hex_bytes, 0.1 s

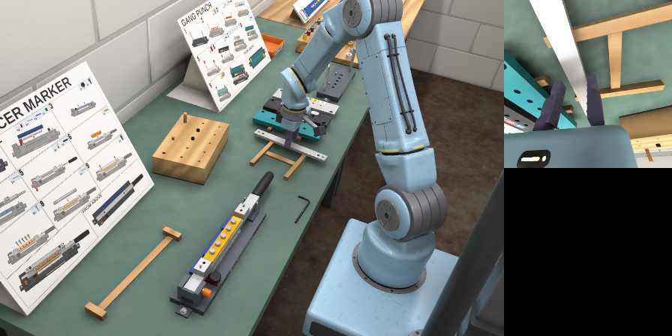R 174 818 1164, 0 100 0, -49 0 -87, 33. Base. Camera 1717, 5 62 78, 100 -9 0

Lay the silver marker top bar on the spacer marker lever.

7FD7F982A8008008008C4800800800
